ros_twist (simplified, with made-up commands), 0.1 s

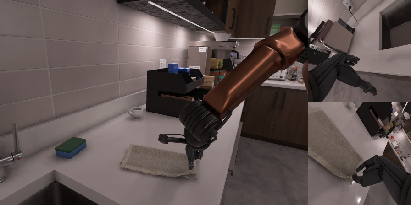R 165 -483 40, -1 0 -100, -53 -85 1, 2, tips 13 30 103, 14 52 104, 5 37 61, -8 34 55. L 537 51 121, 0 0 -100, -100 0 0, 81, tips 13 10 103, 18 -89 104, 3 -89 105, -11 -90 102. Camera 417 -61 372, -28 -92 -28, -96 28 3

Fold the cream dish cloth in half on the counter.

right_twist: {linear: {x: 0.026, y: -0.010, z: 0.119}, angular: {x: 0.00, y: 0.00, z: 0.00}}
right_gripper: {position: 0.000}
right_thumb: {thumb_x: 0.000, thumb_y: 0.000, thumb_z: 0.000}
right_index: {index_x: 0.000, index_y: 0.000, index_z: 0.000}
right_middle: {middle_x: 0.000, middle_y: -0.001, middle_z: -0.010}
right_ring: {ring_x: 0.000, ring_y: 0.000, ring_z: -0.013}
left_twist: {linear: {x: 0.000, y: 0.000, z: 0.000}, angular: {x: 0.00, y: 0.00, z: 0.00}}
left_gripper: {position: 0.081}
left_thumb: {thumb_x: 0.000, thumb_y: 0.000, thumb_z: 0.000}
left_index: {index_x: 0.000, index_y: 0.000, index_z: 0.000}
left_middle: {middle_x: 0.000, middle_y: 0.000, middle_z: 0.000}
left_ring: {ring_x: 0.000, ring_y: 0.000, ring_z: 0.000}
